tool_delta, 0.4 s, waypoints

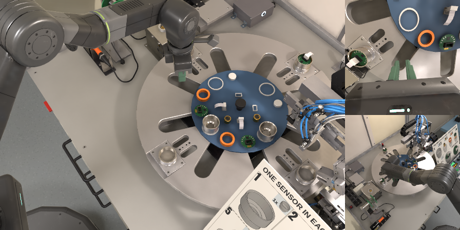R 3 840 636, 0 100 0, 11 0 -99, 16. Base. Camera 877, -2 86 51, 100 3 0

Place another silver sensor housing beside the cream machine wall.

R520558460499499475547 B500500500
